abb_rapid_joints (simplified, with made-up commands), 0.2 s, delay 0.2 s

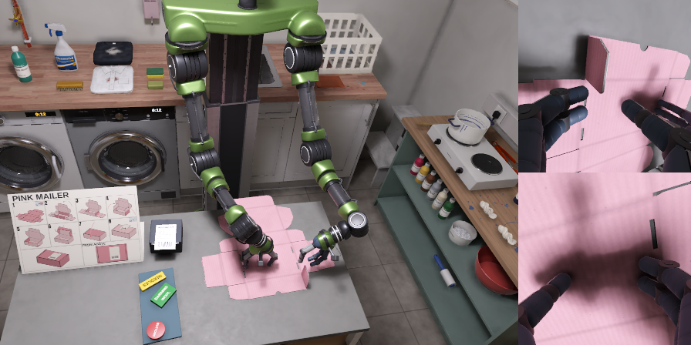R joints -12 18 76 36 -77 112, 584 -49 19, 0 -1 -100, -23 -97 1, 71, tips 0 -45 145, 12 44 147, -12 43 147. L joints 6 32 57 67 -94 85, 653 114 88, 1 -46 -89, 0 -89 46, 34, tips 0 26 146, 12 -25 147, -12 -25 147. Torso joints 709. Base. Camera 1364 -410 1354, -66 27 -70, 28 95 9
T_ROB_R: MoveAbsJ [-12.0,18.2,76.0,36.1,-77.4,112.5], v10, fine, tool0;
T_ROB_R: g_MoveTo 70.9;
T_ROB_R: Set_thumb [0.0,-44.8,145.4];
T_ROB_R: Set_index [11.5,43.8,146.6];
T_ROB_R: Set_middle [-11.5,42.6,146.6];
T_ROB_L: MoveAbsJ [5.9,31.8,56.5,67.2,-94.2,85.4], v10, fine, tool0;
T_ROB_L: g_MoveTo 34.3;
T_ROB_L: Set_thumb [0.0,26.4,145.5];
T_ROB_L: Set_index [11.5,-25.1,146.6];
T_ROB_L: Set_middle [-11.5,-25.0,146.5];
Set_torso [709.1];
Set_base [0.0,0.0,0.0];

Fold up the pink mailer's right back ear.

T_ROB_R: MoveAbsJ [-12.0,18.1,75.0,36.4,-76.7,111.6], v20, fine, tool0;
T_ROB_R: g_MoveTo 72.8;
T_ROB_R: Set_thumb [0.0,-46.5,145.9];
T_ROB_R: Set_index [11.5,42.6,146.8];
T_ROB_R: Set_middle [-11.5,46.1,147.4];
T_ROB_L: MoveAbsJ [12.1,15.8,76.3,68.4,-101.2,87.9], v400, fine, tool0;
T_ROB_L: g_MoveTo 34.6;
T_ROB_L: Set_thumb [0.0,26.5,145.5];
T_ROB_L: Set_index [11.5,-24.9,146.5];
T_ROB_L: Set_middle [-11.5,-25.6,147.2];
